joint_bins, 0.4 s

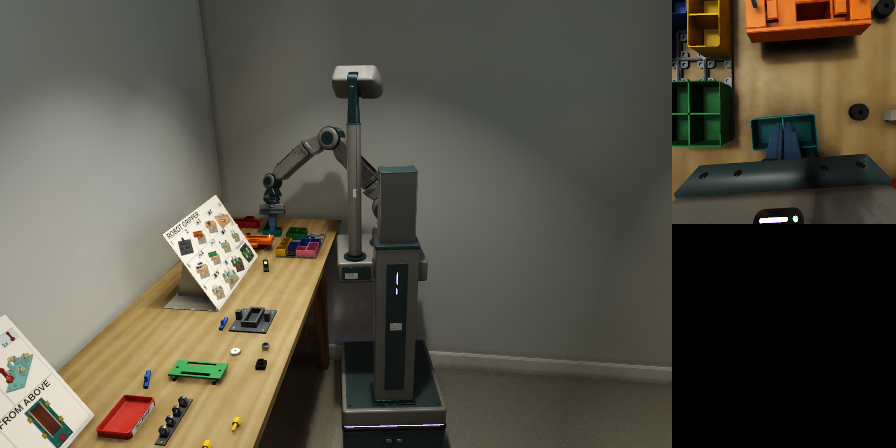R joints -53 42 18 91 8 54 66, 224 516 25, -33 3 -94, 7 100 1, 1. Torso joints 479. Base. Camera -1685 216 771, 93 0 -35, -1 -100 -2

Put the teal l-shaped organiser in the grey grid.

128 123 128 127 129 134 129 0 128 128 128 128
